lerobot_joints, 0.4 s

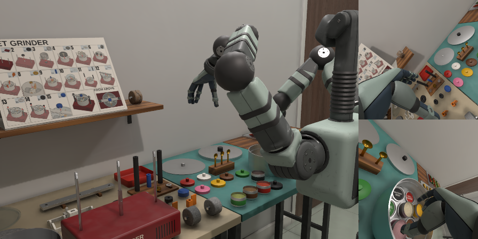R joints 147 9 43 128 69 -6 44, 437 -197 118, -3 -13 -99, 78 -62 6, 42, tips 12 2 105, 12 77 105, 5 36 62, -8 34 56. L joints 170 40 64 107 84 -31 -28, 401 211 370, 0 0 -100, -100 0 0, 81, tips 13 10 103, 18 -89 104, 3 -89 105, -11 -90 102. Torso joints 628. Base. Camera -404 984 573, 75 -62 -23, -64 -77 -2
{"right_j1.pos": 146.8, "right_j2.pos": 9.1, "right_j3.pos": 42.9, "right_j4.pos": 128.1, "right_j5.pos": 68.6, "right_j6.pos": -6.1, "right_j7.pos": 44.3, "right_grip.pos": 52, "right_thumb_x.pos": 12.3, "right_thumb_y.pos": 1.9, "right_thumb_z.pos": 104.7, "right_index_x.pos": 12.2, "right_index_y.pos": 77.3, "right_index_z.pos": 105.3, "right_middle_x.pos": 5.3, "right_middle_y.pos": 36.3, "right_middle_z.pos": 62.1, "right_ring_x.pos": -8.3, "right_ring_y.pos": 33.6, "right_ring_z.pos": 55.6, "left_j1.pos": 170.0, "left_j2.pos": 39.7, "left_j3.pos": 63.7, "left_j4.pos": 107.3, "left_j5.pos": 83.9, "left_j6.pos": -31.3, "left_j7.pos": -28.4, "left_grip.pos": 100, "left_thumb_x.pos": 12.6, "left_thumb_y.pos": 10.3, "left_thumb_z.pos": 103.3, "left_index_x.pos": 17.7, "left_index_y.pos": -89.0, "left_index_z.pos": 104.3, "left_middle_x.pos": 3.3, "left_middle_y.pos": -89.5, "left_middle_z.pos": 105.3, "left_ring_x.pos": -10.6, "left_ring_y.pos": -90.1, "left_ring_z.pos": 102.1, "t1.pos": 628.2, "forward.pos": 0.0, "left.pos": 0.0, "turn_left.pos": 0.0}

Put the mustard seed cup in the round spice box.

{"right_j1.pos": 145.5, "right_j2.pos": -4.5, "right_j3.pos": 48.7, "right_j4.pos": 118.7, "right_j5.pos": 68.6, "right_j6.pos": -22.8, "right_j7.pos": 65.2, "right_grip.pos": 53, "right_thumb_x.pos": 12.4, "right_thumb_y.pos": 1.6, "right_thumb_z.pos": 104.6, "right_index_x.pos": 12.3, "right_index_y.pos": 77.5, "right_index_z.pos": 105.2, "right_middle_x.pos": 5.4, "right_middle_y.pos": 36.9, "right_middle_z.pos": 61.6, "right_ring_x.pos": -8.3, "right_ring_y.pos": 33.6, "right_ring_z.pos": 55.6, "left_j1.pos": 170.0, "left_j2.pos": 39.7, "left_j3.pos": 63.7, "left_j4.pos": 107.3, "left_j5.pos": 83.9, "left_j6.pos": -31.3, "left_j7.pos": -28.4, "left_grip.pos": 100, "left_thumb_x.pos": 12.6, "left_thumb_y.pos": 10.3, "left_thumb_z.pos": 103.3, "left_index_x.pos": 17.8, "left_index_y.pos": -89.0, "left_index_z.pos": 104.3, "left_middle_x.pos": 3.3, "left_middle_y.pos": -89.5, "left_middle_z.pos": 105.3, "left_ring_x.pos": -10.6, "left_ring_y.pos": -90.1, "left_ring_z.pos": 102.1, "t1.pos": 627.8, "forward.pos": 0.0, "left.pos": 0.0, "turn_left.pos": 0.0}
